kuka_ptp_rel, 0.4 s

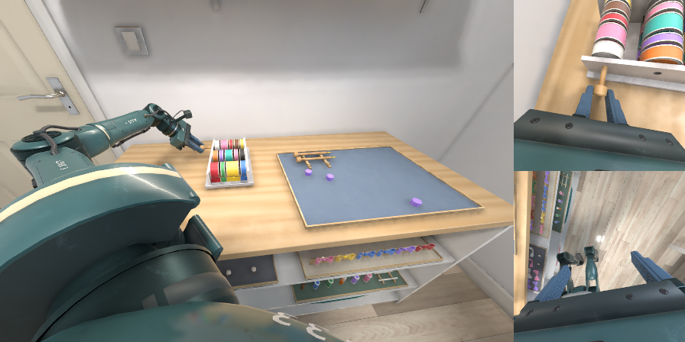R joints -15 135 41 94 -44 101 -148, 379 -295 1107, 0 0 -100, 0 -100 0, 110. L joints 96 107 -100 68 -58 62 92, 330 710 830, 62 -12 -78, -53 -79 -30, 24. Torso joints 249. Base. Head 49 37. Camera 87 65 1191, 53 60 -60, 75 -66 0

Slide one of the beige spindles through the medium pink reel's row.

L: PTP_REL {A1 -1.29, A2 -1.40, A3 0.47, A4 2.85, A5 -1.02, A6 -2.66, A7 3.74}
L: GRIP(22.4)
